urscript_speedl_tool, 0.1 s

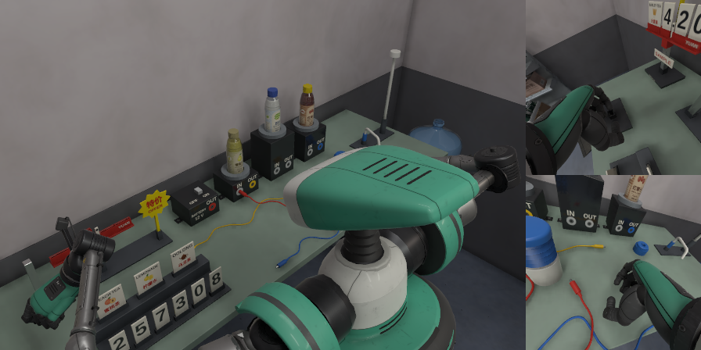R 282 973 1249, -31 95 -5, -20 -2 98, 14, tips 17 26 107, 17 68 108, 6 43 74, -10 40 66, -22 39 60. L -469 830 640, -20 96 21, 72 0 69, 14, tips 18 -26 106, 17 -68 108, 6 -43 74, -10 -40 66, -21 -39 60. Base. Camera 1012, -1 58 81, 100 1 0

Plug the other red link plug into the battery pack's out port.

speedl(in_tool([0.136, -0.044, 0.052, 0.25, -0.03, -0.63]), a=5) # right
rq_move(217) # right
set_thumb([0.000, 0.000, 0.000]) # right
set_index([0.000, 0.000, 0.000]) # right
set_middle([0.000, 0.000, 0.000]) # right
set_ring([0.000, 0.000, 0.000]) # right
set_little([0.000, 0.000, 0.000]) # right
speedl(in_tool([0.000, 0.000, 0.000, 0.00, 0.00, 0.00]), a=5) # left
rq_move(215) # left
set_thumb([0.000, 0.000, 0.000]) # left
set_index([0.000, 0.000, 0.000]) # left
set_middle([0.000, 0.000, 0.000]) # left
set_ring([0.000, 0.000, 0.000]) # left
set_little([0.000, 0.000, 0.000]) # left
set_base([0.000, 0.000, 0.00])
